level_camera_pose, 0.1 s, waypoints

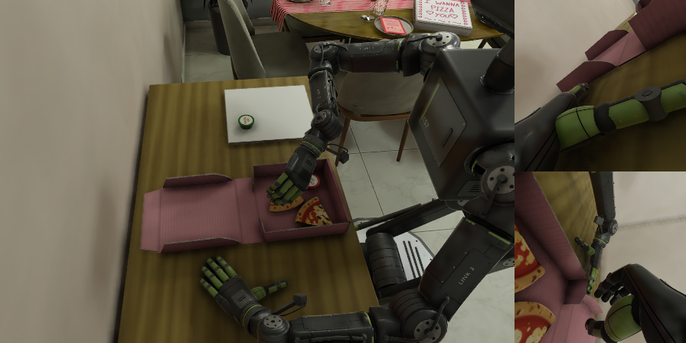R 64 784 548, -69 71 -14, -3 -22 -98, 34, tips 15 22 125, 21 70 126, 4 71 126, -12 71 121, -28 73 109. L -51 925 332, -24 94 26, 57 35 -75, 96, tips 122 -1 37, 27 -144 97, 4 -154 102, -18 -144 99, -39 -121 88. Base. Camera 1683, 1 78 62, 100 -1 0
R516696387431571486497478402034t500500500i500500500m500500500r500500500l500500500 L487731333476594526557535425096t500500500i500500500m500500500r500500500l500500500 B500500500

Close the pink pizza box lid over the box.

R529697381430569484501479402031t500502500i501500500m500499500 L487731333476594526556535425096t499502498i500500501
